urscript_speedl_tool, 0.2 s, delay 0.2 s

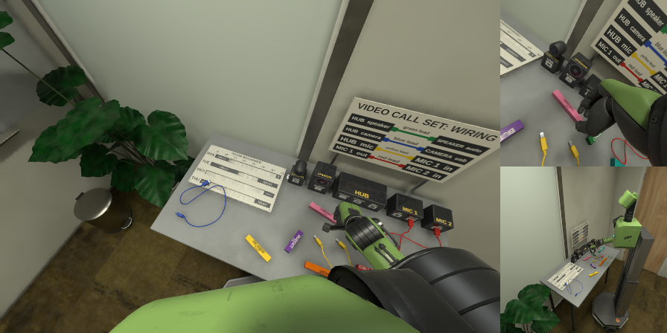R 303 718 232, 2 100 -5, 34 4 94, 15, tips 15 32 124, 23 62 125, 6 62 126, -10 40 66. Base. Head -9 57. Camera 845, 0 84 54, 100 0 0

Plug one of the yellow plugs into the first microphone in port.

speedl(in_tool([0.000, 0.000, 0.000, 0.00, 0.00, 0.00]), a=5)
rq_move(215)
set_thumb([0.000, 0.000, 0.000])
set_index([0.000, 0.000, 0.000])
set_middle([0.000, 0.000, 0.000])
set_ring([0.000, 0.000, 0.000])
set_base([0.000, 0.000, -0.06])
set_head([0.00, 0.00])
